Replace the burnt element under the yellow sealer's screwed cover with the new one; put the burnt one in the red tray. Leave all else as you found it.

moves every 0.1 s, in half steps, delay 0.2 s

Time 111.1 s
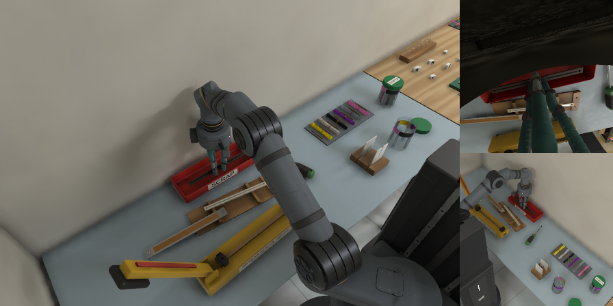C548 R482720428501600499541500591023e511628380

hold
hold
hold
R498498499500500500513
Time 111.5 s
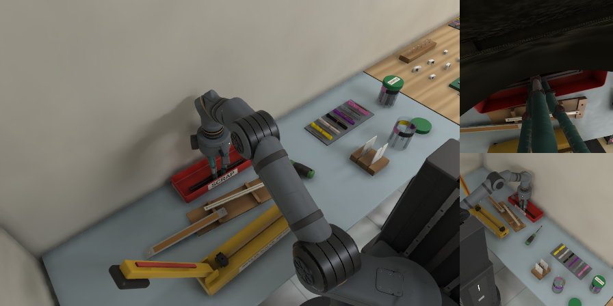C548 R482725428500600500541500591023e510630380

hold
R500500500
hold
hold
hold
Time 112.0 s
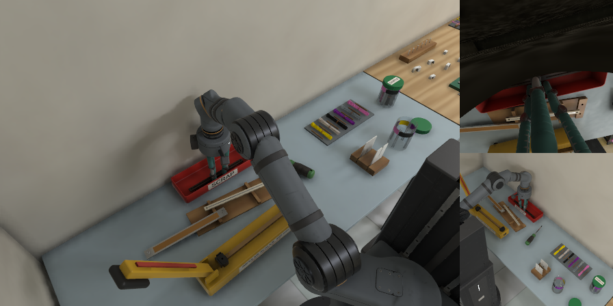C548 R482725428500600500541500591035e510630380

R500494500
R500482500e501496494
R500464500e503490490
R500444500e506474492
R514444482500504500510e512458477
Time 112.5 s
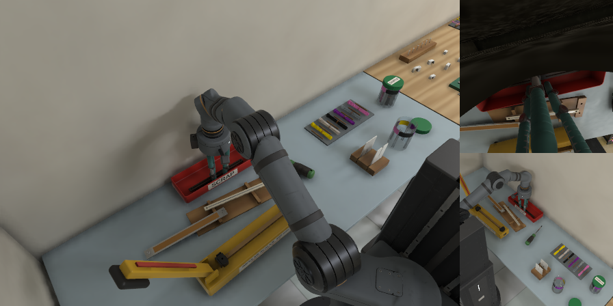C548 R482723428500600500541500591036e510630380

R531462453500510500500
R543484428500514500500
R548498419500516500500
R551512423499516497500
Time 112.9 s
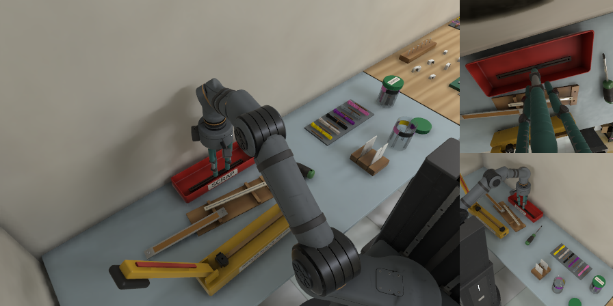C548 R485713423500600500544500590041e513621374

R549524426499516497500
R535522444498512499500
R517512471498506499500
hold
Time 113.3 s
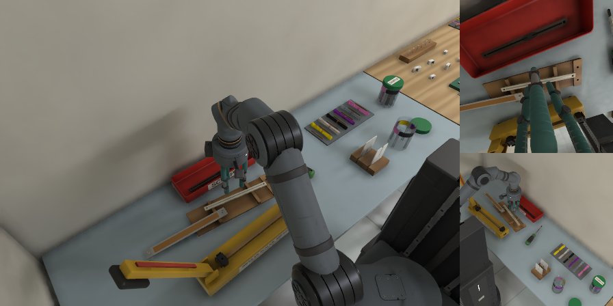C548 R496715407499600501554499584046e518612359

hold
hold
hold
R500518500501500498497
